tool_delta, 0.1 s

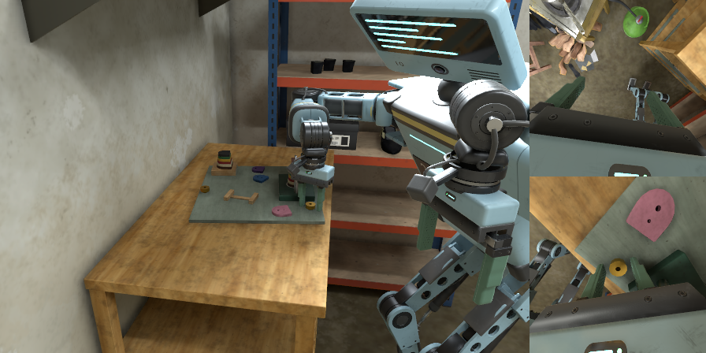R 133 548 1050, 0 100 0, -85 0 53, 45. L 252 332 459, 0 100 0, -25 0 97, 110. Base. Camera 575, 0 40 92, 100 0 0

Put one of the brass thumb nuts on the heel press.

R500500500500500500476 L500500500 B500500500
